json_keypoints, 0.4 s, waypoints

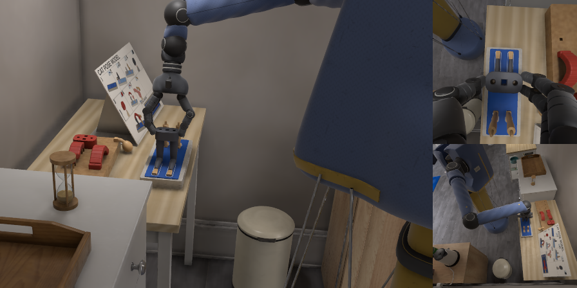R 733 -137 147, -18 31 -94, 86 50 0, 66, tips 0 -47 176, 15 41 178, -15 41 178. Base. Camera -240 1052 801, 50 -76 -41, -82 -57 6
{"arm": {"points": [754.1, -174.0, 259.0, 695.8, -159.0, 146.6, 770.3, -115.8, 146.8], "thumb": [0.0, -47.4, 176.2], "index": [15.2, 41.3, 177.7], "middle": [-15.2, 41.4, 177.8]}, "base": [0.0, 0.0, 0.000]}

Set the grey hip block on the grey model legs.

{"arm": {"points": [754.2, -173.9, 258.8, 693.4, -160.3, 146.5, 772.4, -114.5, 146.4], "thumb": [0.0, -50.7, 176.4], "index": [15.2, 44.4, 177.8], "middle": [-15.2, 44.5, 177.9]}, "base": [0.2, 0.3, 0.000]}
